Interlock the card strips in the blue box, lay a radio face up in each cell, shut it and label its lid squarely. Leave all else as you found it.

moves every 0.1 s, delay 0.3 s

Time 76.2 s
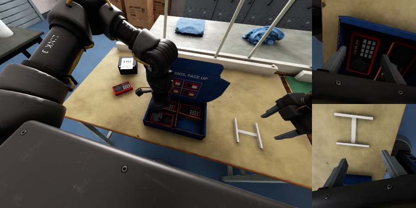C557 R608599290499600501505501400072e650514248 L507621320497599490530510595072e458526347 E517556

L470499518501532499503e474492499
L470498518501532499500
L470498519501532499504
L470499522502532499500
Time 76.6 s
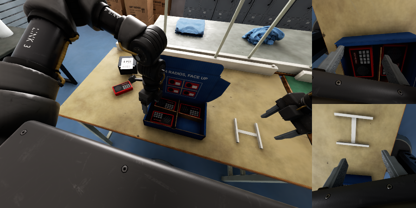C557 R608599290499600501505501400072e650514248 L498619325496600492562509578083e449523346 E517556

L470499525502532499500
L472499524501532499500
L475498523500532499503e473496494
L478498522500532499500
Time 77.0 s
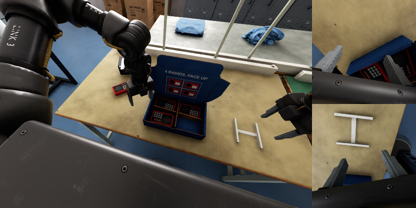C557 R608599290499600501505501400072e650514248 L485618334495600497590506542087e437521346 E517556

L478498523500532499500
L478499525500532499500
L477499526499532498503
L477499527499533498500
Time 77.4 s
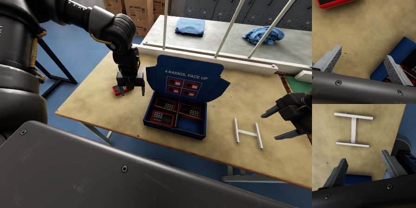C557 R608599290499600501505501400072e650514248 L473617345496600499600504491090e422520343 E517556

L477498528500533498500e481499493
L477498527500532499500
L477498528500533499500
L478499527500533499500
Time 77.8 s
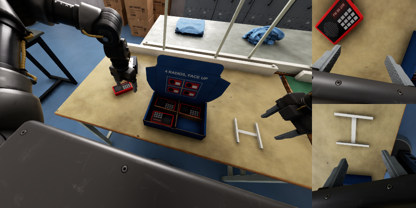C557 R608599290499600501505501400072e650514248 L464617357498600499585501447093e412521340 E517556

L479499526500530498503e486509497
L486499516500519499500
hold
hold
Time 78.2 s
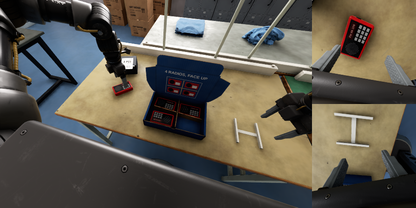C557 R608599290499600501505501400072e650514248 L455616367500600500557500418093e408521339 E517556

L501500500
hold
L500500500
hold
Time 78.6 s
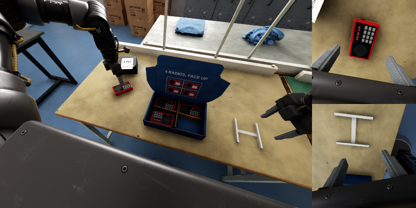C556 R608599290499600501505501400072e650514248 L453616370500600500547500412096e406523339 E517556

hold
hold
L500500500
L500502500
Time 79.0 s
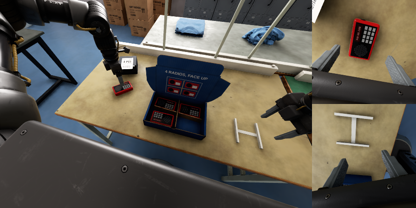C557 R608599290499600501505501400072e650514248 L453616369500600500547500412096e406523338 E517556

L499513502
L499525503500501500500
L498532502
L499533501
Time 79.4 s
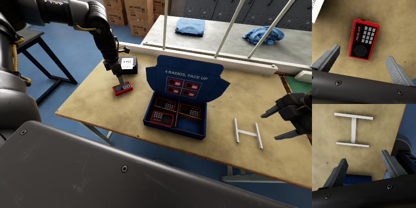C556 R608599290499600501505501400072e650514248 L453618370500600500547500412096e406524339 E517556

L499529501501500500500e497526505
L500523500
L500513499
L500504499500500500467
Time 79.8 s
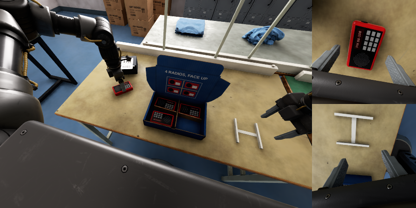C557 R608599290499600501505501400072e650514248 L453631371500600500546500411096e407534342 E517556

L500500500
L500500500
hold
hold
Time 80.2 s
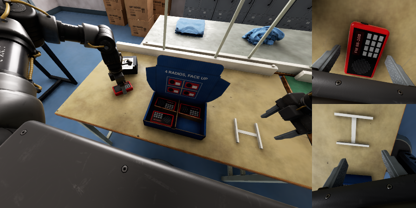C557 R608599290499600501505501400072e650514248 L453635370500600500546500411080e406537342 E517556

hold
L500479499500500500493
L501459496500498500504
L505451485501489501500
L509456472501479502500
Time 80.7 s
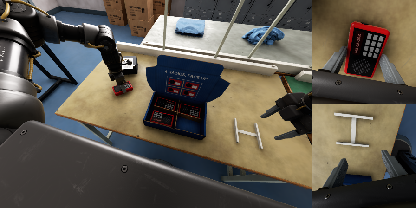C557 R608599290499600501505501400072e650514248 L453634370500600500546500411070e406535342 E517556

L514461464502472502500e503468491
L518465458502468502500e512464492
L527472455501467503500e524469498
L536479456501467503500e538470502
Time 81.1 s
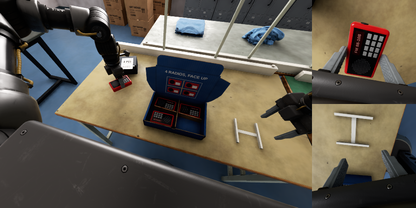C556 R608599290499600501505501400072e650514248 L455617365499600501559502419070e404527339 E517556

L540488462500468503500e549472504
L541495468499468503500e551480506
L542500472498467503500e552491508
L544502473498466503500e553498508
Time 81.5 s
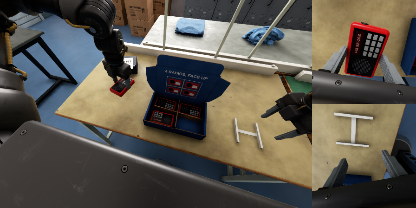C557 R608599290499600501505501400072e650514248 L467604345494600503592507460070e418510338 E517556

L548504473498466503500e555503506
L553506473498466503500e556508505
L556509473498466503500e558512503
L557509474498467503500e555514500
